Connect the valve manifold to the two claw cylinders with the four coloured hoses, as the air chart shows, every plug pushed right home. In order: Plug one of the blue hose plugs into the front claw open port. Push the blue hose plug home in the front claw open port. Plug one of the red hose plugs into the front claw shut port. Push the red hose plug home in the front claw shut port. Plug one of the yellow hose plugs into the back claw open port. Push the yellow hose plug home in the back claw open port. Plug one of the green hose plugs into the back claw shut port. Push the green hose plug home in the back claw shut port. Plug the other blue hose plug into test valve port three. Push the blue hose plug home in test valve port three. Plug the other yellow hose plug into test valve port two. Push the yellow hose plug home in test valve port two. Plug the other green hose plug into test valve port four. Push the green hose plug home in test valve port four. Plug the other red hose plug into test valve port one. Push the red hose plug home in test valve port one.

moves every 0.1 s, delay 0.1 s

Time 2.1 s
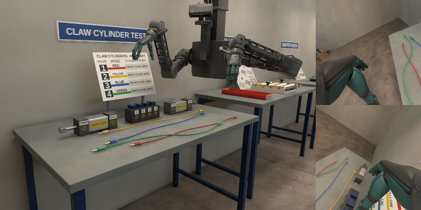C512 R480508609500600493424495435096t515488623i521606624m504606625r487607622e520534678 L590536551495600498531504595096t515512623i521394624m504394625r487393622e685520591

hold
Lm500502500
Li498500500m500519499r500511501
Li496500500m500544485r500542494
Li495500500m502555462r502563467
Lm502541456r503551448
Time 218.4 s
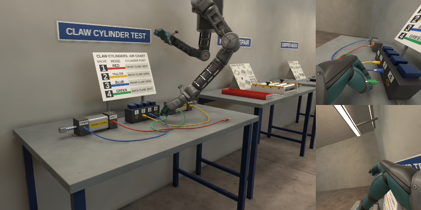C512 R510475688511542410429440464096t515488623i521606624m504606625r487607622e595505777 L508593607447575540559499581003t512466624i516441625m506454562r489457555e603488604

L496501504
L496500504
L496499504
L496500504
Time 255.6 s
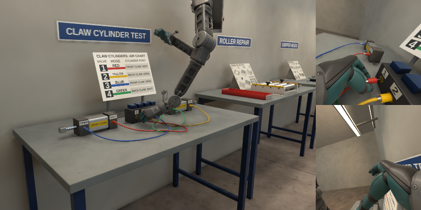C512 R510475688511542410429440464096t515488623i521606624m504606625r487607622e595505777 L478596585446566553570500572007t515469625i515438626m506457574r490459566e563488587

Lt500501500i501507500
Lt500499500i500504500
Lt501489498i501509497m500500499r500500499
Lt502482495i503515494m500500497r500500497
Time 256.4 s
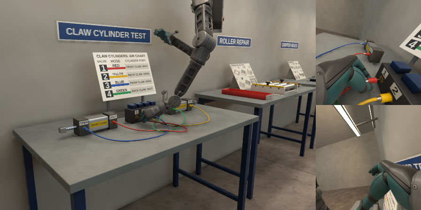C512 R510475688511542410429440464096t515488623i521606624m504606625r487607622e595505777 L478596585446566553570500572003t515468625i516444626m506457571r490459563e563488587

L497496499495504496500t502482494m500500497r500500497
L497497499496504496500t502482494i503517493m500500497
L498498500498502497500t502481494i503518493m500500497r500499497
L499498500499501499500i503519492m500500497
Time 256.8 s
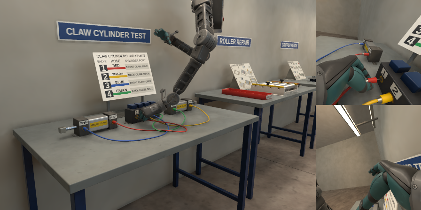C512 R510475688511542410429440464096t515488623i521606624m504606625r487607622e595505777 L477595584453572551573500568002t515467625i516443626m507456568r490459559e564485584

Lt502480493m500500497r500499498
Li504520492r500499498
Lt503479493m500499498
Lt503479492i504521491r500499499
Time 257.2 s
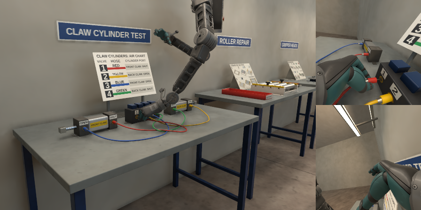C512 R510475688511542410429440464096t515488623i521606624m504606625r487607622e595505777 L477594584454573551574500568002t514467625i516444626m507456564r490458556e564485583

Lt503476491i504524489
L498501502t503474490i504526488
L497502504t503473489i505527487
L496503505t504472488i505528486
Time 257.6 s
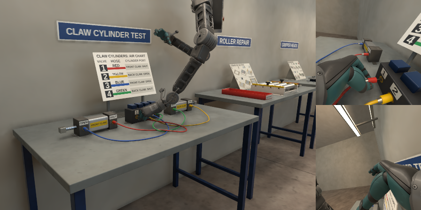C512 R510475688511542410429440464096t515488623i521606624m504606625r487607622e595505777 L477595584454573551574500568002t514466624i516444626m507455563r490457555e564485584

L495502505t505471487i506529485
L494498505t506472486i506530483
L494496506e499498499
L494495506e499498499
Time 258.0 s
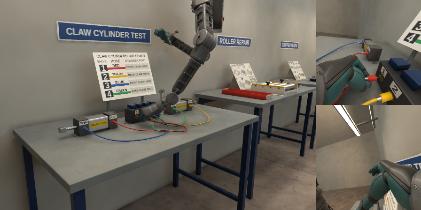C512 R510475688511542410429440464096t515488623i521606624m504606625r487607622e595505777 L477596585454573550574499568000t513459622i517448624m507455563r490457555e563486585

L493495506e500499500
hold
L493496506
hold
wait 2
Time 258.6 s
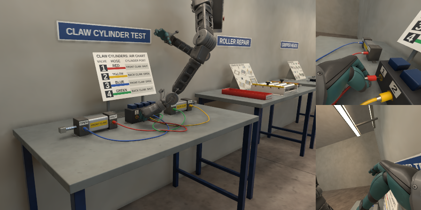C512 R510475688511542410429440464096t515488623i521606624m504606625r487607622e595505777 L477596585455574550573499568000t512458622i517448624m507455563r490457555e563486585

L495496503
L498496500
L498496500t505483493i504519490m500500502r500501503
L498496500t503502500i500500498m500501504r500502508
Lt502515502i498486501m500503508r500502507
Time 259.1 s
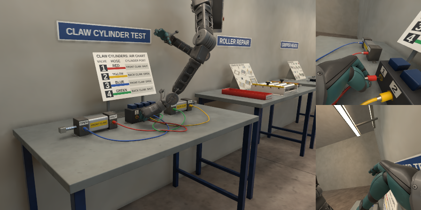C512 R510475688511542410429440464096t515488623i521606624m504606625r487607622e595505777 L477596585454573550574499568000t513459622i517447624m507455564r490457556e563486584

Lt502517502i498484501m500501509r500501506
Lt502516502i499485501m499500508r500501508
Lt502510501i500493500r500501505
Lt500503500i500499500
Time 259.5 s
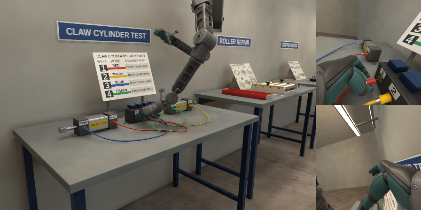C512 R510475688511542410429440464096t515488623i521606624m504606625r487607622e595505777 L476595585454573551574500568016t515475624i515432625m507457573r490459564e563485584

L501499498t500498500i500502500
L506494493t499496500r500500499
L513489486
L516486482
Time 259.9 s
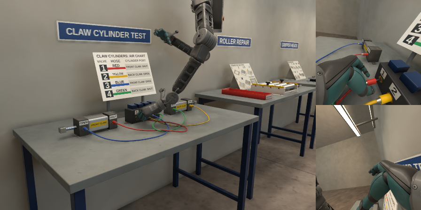C512 R510475688511542410429440464096t515488623i521606624m504606625r487607622e595505777 L477594584454573551574500568018t515476625i515431625m506457575r490460567e564484583

L514487484
L508491491
L503497497
hold
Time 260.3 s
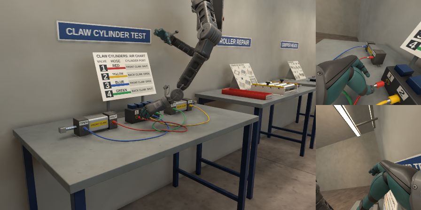C512 R510475688511542410429440464096t515488623i521606624m504606625r487607622e595505777 L483589577454573551574500568016t515475625i515431625m506457575r490460566e568478577

hold
hold
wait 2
L496504506501498501500
L492508512503496503500
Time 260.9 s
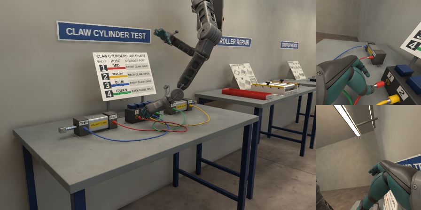C512 R510475688511542410429440464096t515488623i521606624m504606625r487607622e595505777 L483589578454573551574500568016t515475625i515431625m506457575r490460566e568478577

L489510516503496503500
L489510514503496503500
L492510509
L496510506
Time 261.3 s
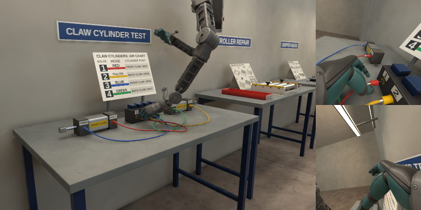C512 R510475688511542410429440464096t515488623i521606624m504606625r487607622e595505777 L479593583448569551570500572016t515475625i515431625m506457575r490460566e566485583

L498506502
hold
hold
Lt500495500i500505500
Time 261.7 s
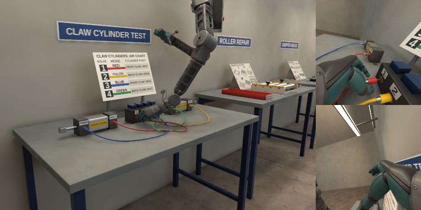C512 R510475688511542410429440464096t515488623i521606624m504606625r487607622e595505777 L478595585447568551569500572016t515475625i515431625m506457575r490460566e564487586

hold
Lt500495500i500505500
Lt500495500i500505500
Lt500500499i500505500
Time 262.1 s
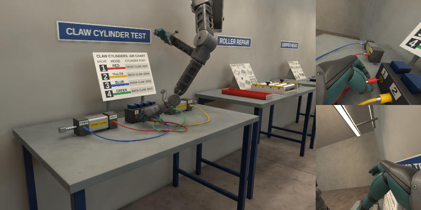C512 R510475688511542410429440464096t515488623i521606624m504606625r487607622e595505777 L478595585447568551569500572008t515470625i516437626m506457575r490460566e564487586

Li500506500
Lt500501500i500506500
Li501506500
Li501506500
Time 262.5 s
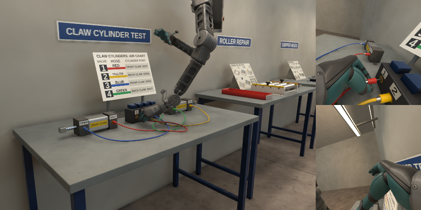C512 R510475688511542410429440464096t515488623i521606624m504606625r487607622e595505777 L478595585447568551569500572007t515471624i516442626m506457575r490460566e564487586

L500501500t501488497i502512496m500500498r500500499
Lt502479493i504520491m501500497r500500497
Lt502477492i504522490m501500497
Lt502476492i503522490m500500497r500500497
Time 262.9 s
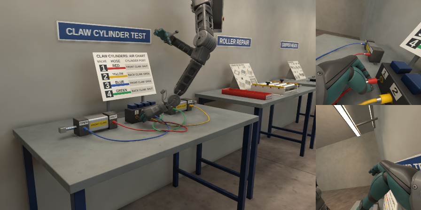C512 R510475688511542410429440464096t515488623i521606624m504606625r487607622e595505777 L477595585447568551569500572004t515469624i518445626m506456572r490460564e564487586

L499499500499502499500t502476492i503524489m500500497r500500497
L499497500497503497500t501484496i502516494m500500497
L498497499497504497500m500500497r500500497
L498498499497504497500m500500497r500499497
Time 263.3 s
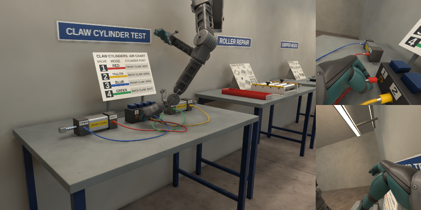C512 R510475688511542410429440464096t515488623i521606624m504606625r487607622e595505777 L477595585451571550571500570000t515466624i517448625m506456569r490460560e564486585

L498497499t502484495i503517493m500500497
Lt503481493i504520491m500500497r500499498
L499499500t503478491i504523489m500500497
Lt503475490i504526487m500499498r500499498
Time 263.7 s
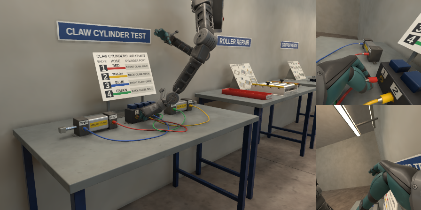C512 R510475688511542410429440464096t515488623i521606624m504606625r487607622e595505777 L477595584454573550573499568000t515465624i517448625m506456565r490459557e564485584

Lt504473489i506527486m500499498
L499498500500501500500r499499499
hold
Li506528486
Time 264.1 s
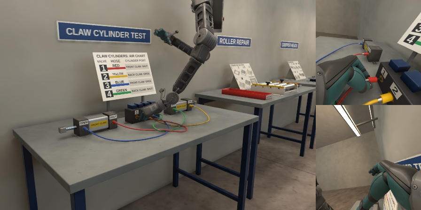C512 R510475688511542410429440464096t515488623i521606624m504606625r487607622e595505777 L477595584454573550574499568000t514465624i517448625m506455563r490457556e563485584

L499499500t504471487i506530484
L498499501t505469486i507532482
L496500503t505468485i507533481
L495500504
L494500505
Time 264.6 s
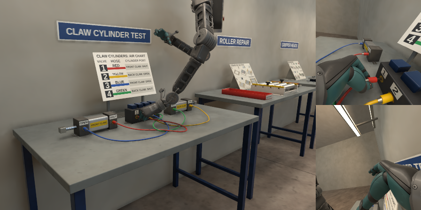C512 R510475688511542410429440464096t515488623i521606624m504606625r487607622e595505777 L477595584454573550574500568000t514465624i517449625m506455563r489457556e563485584

L494499506
L494498507
L494498508
L493498509
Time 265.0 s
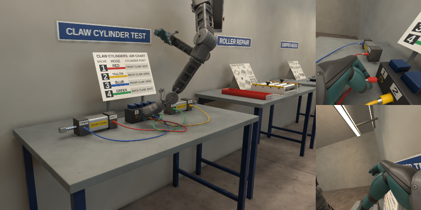C512 R510475688511541410429440464096t515488623i521606624m504606625r487607622e595505777 L477595584454574550574499568000t513464624i517449625m506455563r489457556e563485584

hold
hold
L493499508
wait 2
L497499504
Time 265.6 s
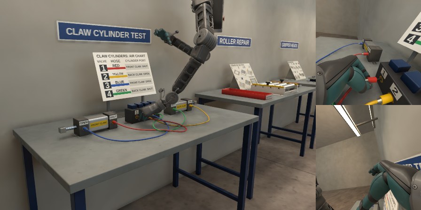C512 R510475688511541410429440464096t515488623i521606624m504606625r487607622e595505777 L477595584454574550573499568000t513464623i517449625m506455563r489457556e563485584

L500499501
L500499500t504478491i504522489m500500503r501501502
Lt502496498i500501498m500501506r501501505
Lt501509501i498485500m500501510r501503507
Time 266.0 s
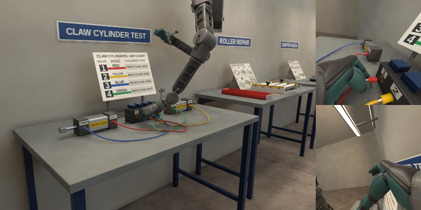C512 R510475688511542410429440464096t515488623i521606624m504606625r487607622e595505777 L477595584454573551574500568000t514464624i517448626m506455564r490458557e563485584

Lt501511501i498483500m500501508r500502508
Lt502512501i499483500m500500506r500501508
Lt502507500i500493500
Lt501502500i500499500r500500501
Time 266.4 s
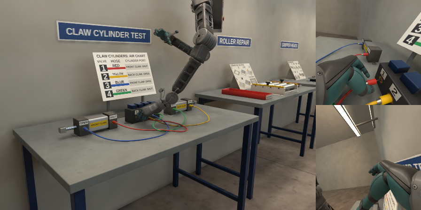C512 R510475688511542410429440464096t515488623i521606624m504606625r487607622e595505777 L477595584454573551574500568019t516477624i515430625m507457574r490460567e563485584

L502499499t500499500i500502500
L506495494t499498500
L512490487t499498500
L515487484
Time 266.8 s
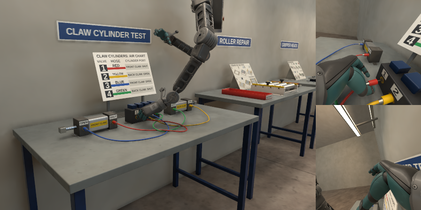C512 R510475688511542410429440464096t515488623i521606624m504606625r487607622e595505777 L478593583454573551574500568017t515476624i515431625m507457574r490460566e564484583

L514488485
L509493492
hold
hold
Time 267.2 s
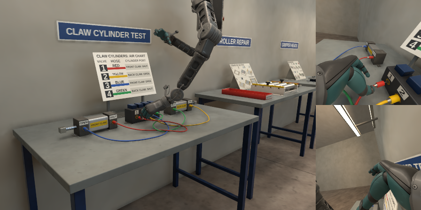C512 R510475688511542410429440464096t515488623i521606624m504606625r487607622e595505777 L483589578454573551574500568016t515475624i515431625m507457574r490460566e568478578

L500500500
hold
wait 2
L495503506501498502500
L491507512503497503500
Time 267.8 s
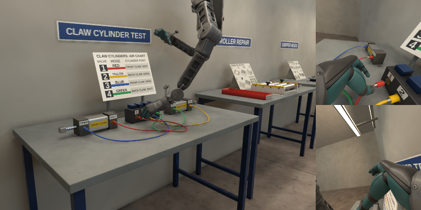C512 R510475688511542410429440464096t515488623i521606624m504606625r487607622e595505777 L483589578454573551574500568016t515475624i515431625m507457574r490460566e568480579

L489509516504496504500
L490508514503496503500
L493510510
L495510505500499501500
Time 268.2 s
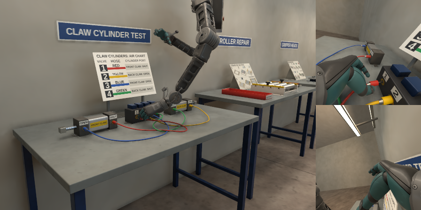C512 R510475688511542410429440464096t515488623i521606624m504606625r487607622e595505777 L478593584448568551570500572016t515475624i515431625m507457574r490460566e566486584

L497506502
L500502500
hold
Lt500495500i500504500
